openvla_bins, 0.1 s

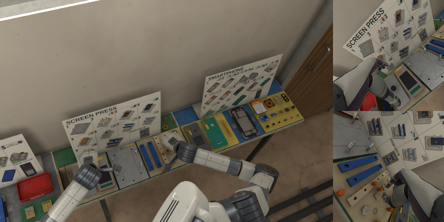R 17 168 1487, 7 30 95, -70 -67 26, 11, tips 16 27 123, 16 62 124, 7 44 73, -10 40 65, -21 39 59. L -291 229 1273, -8 51 86, 24 84 -48, 96, tips 15 12 123, 21 -106 124, 4 -106 125, -13 -107 122, -28 -104 102. Base. Camera 1404, 8 -51 -86

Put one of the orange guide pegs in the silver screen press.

127 128 126 132 127 123 3 128 135 126 129 121 126 129 128 127 128 128 127 128 127 127 128 128 128 128 128 128 255 128 128 128 128 128 128 128 128 128 128 128 128 128 128 128 128 128 128
